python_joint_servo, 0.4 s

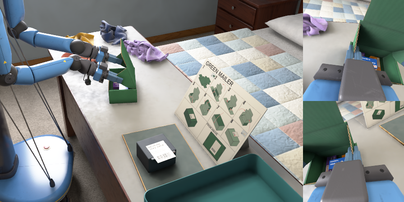R joints -34 -7 93 -57 -43 69, 535 -59 128, 91 -8 -42, -9 -100 -2, 6. L joints -20 -12 97 -45 -29 52, 541 129 127, 91 3 -41, 4 -100 2, 6. Torso joints 690. Base. Camera 509 -1539 1022, 10 82 -57, 99 -12 1
right.servo_j([-0.602, -0.120, 1.623, -1.003, -0.753, 1.202])
right.gripper.move(0.006)
left.servo_j([-0.345, -0.209, 1.696, -0.778, -0.498, 0.902])
left.gripper.move(0.006)
torso.move(0.690)
base.move(0.000, 0.000, 0.000)

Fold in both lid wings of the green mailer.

right.servo_j([-0.648, -0.129, 1.467, -1.448, -0.707, 1.665])
right.gripper.move(0.000)
left.servo_j([-0.370, -0.225, 1.545, -1.522, -0.384, 1.657])
left.gripper.move(0.000)
